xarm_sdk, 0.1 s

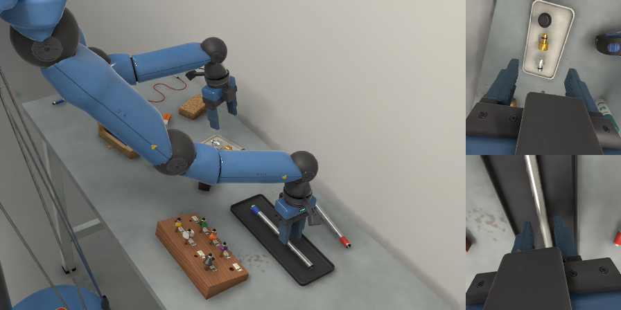R 595 -326 845, 0 0 -100, 100 8 0, 32. L 618 85 941, 18 -4 -98, -92 -37 -15, 70. Base. Camera -126 -1178 1945, 42 67 -61, 87 -49 6
right.set_servo_cartesian([594.5, -325.8, 845.0, 179.9, -0.2, 94.8])
right.set_gripper_position(290)
left.set_servo_cartesian([618.3, 84.6, 940.9, -171.3, -5.9, -69.1])
left.set_gripper_position(631)
base.move(0.0, 0.0, 0.0)

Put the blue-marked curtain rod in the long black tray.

right.set_servo_cartesian([593.8, -326.0, 893.6, 180.0, -0.3, 94.8])
right.set_gripper_position(634)
left.set_servo_cartesian([618.0, 84.7, 941.1, -171.3, -6.0, -69.1])
base.move(0.1, 0.2, 0.0)
